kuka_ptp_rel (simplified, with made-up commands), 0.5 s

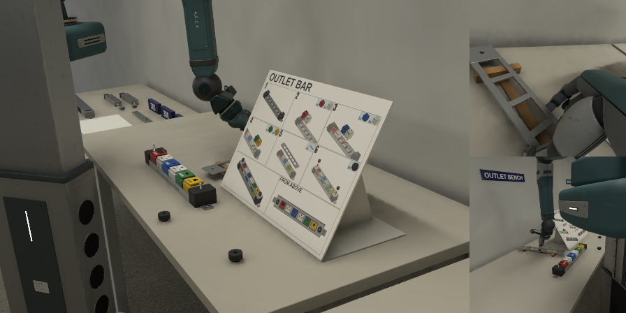R joints 77 71 107 -39 29, 206 -499 875, 31 -5 -95, -17 -99 0, 38, tips 15 11 124, 15 83 125, 6 44 69. Torso joints 860. Base. Camera -1101 -952 1343, 87 36 -32, 36 -93 -6

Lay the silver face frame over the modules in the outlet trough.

PTP_REL {A1 -0.42, A2 -0.54, A3 -0.87, A4 2.87, A5 -5.57}
GRIP(34.5)
SET_thumb({thumb_x 0.2, thumb_y -1.0, thumb_z 0.2})
SET_index({index_x 0.8, index_y 0.6, index_z 0.0})
